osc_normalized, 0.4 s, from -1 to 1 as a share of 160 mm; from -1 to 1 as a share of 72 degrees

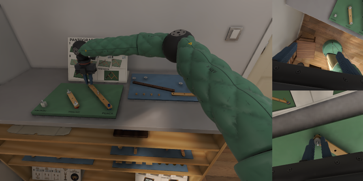R 867 210 53, 0 0 -100, -20 -98 0, 18. L 548 543 485, 0 0 -100, 0 -100 0, 110. Base. Head -6 34. Camera 150 -3 466, 82 -10 -57, -11 -99 1

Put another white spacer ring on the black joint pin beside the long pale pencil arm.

[0.000, -0.004, -0.014, 0.000, 0.000, 0.000, 1.00, 0.000, 0.000, 0.000, 0.000, 0.000, 0.000, -1.00, 0.000, 0.000, 0.000, 0.000, 0.000]
